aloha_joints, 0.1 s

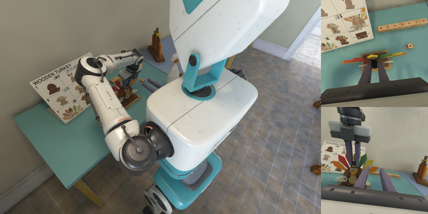R joints 41 50 -95 121 -57 -73 -72, 503 -151 159, 99 15 1, 15 -99 0, 40. L joints 103 -4 -115 72 87 -68 86, 568 -40 152, 37 6 -93, 15 -99 -1, 20. Torso joints 400. Base. Camera -101 334 820, 45 -48 -75, -66 -74 7
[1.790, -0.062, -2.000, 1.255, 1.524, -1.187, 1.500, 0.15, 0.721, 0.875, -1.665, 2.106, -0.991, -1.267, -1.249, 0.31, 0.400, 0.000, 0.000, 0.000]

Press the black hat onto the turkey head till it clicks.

[1.797, -0.064, -2.014, 1.249, 1.545, -1.176, 1.491, 0.31, 0.722, 0.875, -1.665, 2.105, -0.991, -1.267, -1.248, 0.31, 0.401, 0.000, 0.000, 0.000]
